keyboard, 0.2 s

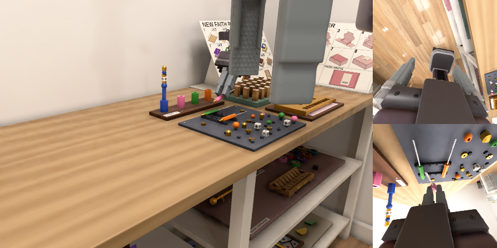R 109 225 920, -36 76 -54, 84 0 -55, 11. L 66 49 273, 0 100 0, -15 0 99, 94. Base. Camera 303, 1 33 94, 100 -3 0

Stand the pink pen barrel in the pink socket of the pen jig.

R> a3 r1 w4 i3 q7 l2 x3
